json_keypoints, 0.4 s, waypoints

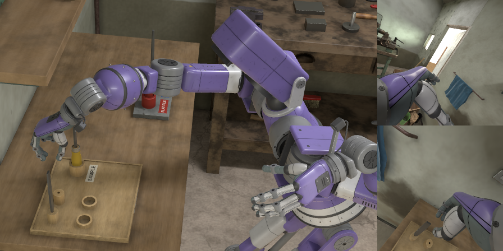R 699 8 249, 0 2 -100, 96 -26 -1, 25, tips 15 27 124, 23 67 125, 6 67 125, -10 40 66. L 249 381 456, 84 -38 -38, -44 -89 -7, 96, tips 15 12 123, 21 -106 124, 4 -106 125, -13 -107 122. Base. Camera 602 1216 1291, -17 -77 -61, -98 17 6
{"right": {"points": [698.9, 5.1, 369.0, 677.5, 13.6, 249.2, 720.4, 1.8, 248.9], "thumb": [14.8, 27.3, 124.5], "index": [23.4, 66.9, 125.5], "middle": [6.3, 66.8, 125.1], "ring": [-10.0, 40.2, 66.2]}, "left": {"points": [148.5, 426.7, 502.0, 223.6, 328.9, 451.6, 274.8, 432.6, 460.0], "thumb": [15.0, 12.0, 123.1], "index": [21.1, -105.6, 124.2], "middle": [4.0, -106.2, 125.3], "ring": [-12.6, -106.9, 121.5]}, "base": [0.0, 0.0, 0.000]}

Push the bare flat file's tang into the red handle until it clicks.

{"right": {"points": [706.1, 14.4, 357.5, 684.1, 19.7, 237.5, 727.6, 9.0, 237.5], "thumb": [14.6, 27.1, 123.9], "index": [23.5, 66.7, 125.5], "middle": [6.3, 66.9, 125.1], "ring": [-10.0, 40.2, 66.6]}, "left": {"points": [148.0, 426.7, 502.1, 223.1, 328.7, 451.9, 274.4, 432.4, 460.2]}}
